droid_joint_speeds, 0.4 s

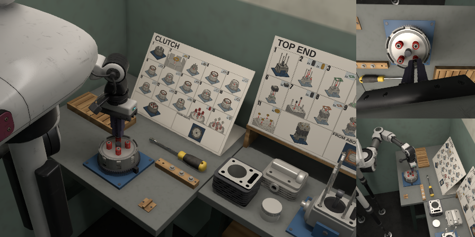R joints -70 89 88 137 -91 -92 110, 571 9 908, 0 0 -100, -5 100 0, 9. Torso joints 644. Base. Camera -182 -522 1643, 74 33 -59, 45 -89 6

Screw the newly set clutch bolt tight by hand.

[0.00, 0.01, 0.00, 0.00, -0.02, 0.02, 1.11, 0.78, -0.002, 0.000, 0.000, 0.000]
